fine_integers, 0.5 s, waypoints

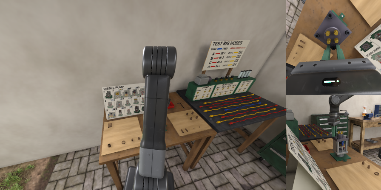R 532 -57 161, 0 0 -100, 41 91 0, 19. Base. Camera -80 11 700, 83 11 -55, 13 -99 0
53205,-5725,16065,6540,30705,73,1943,0,0,0

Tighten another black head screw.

53151,-5648,15980,6549,30702,35,43,-7,13,0
